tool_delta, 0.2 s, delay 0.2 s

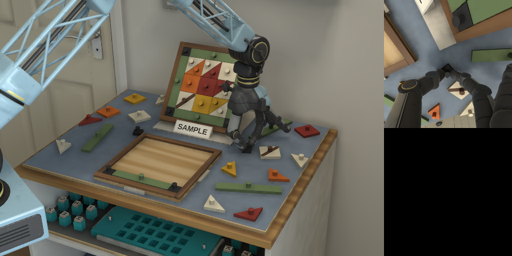R 139 820 1470, 1 100 1, 81 -1 58, 10, tips 0 -19 176, 30 122 160, 0 15 178, -30 123 159. Base. Camera 864, -1 47 88, 100 2 0

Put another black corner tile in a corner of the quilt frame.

R501500493500500500490t500504498i500495504m500495498r500492507
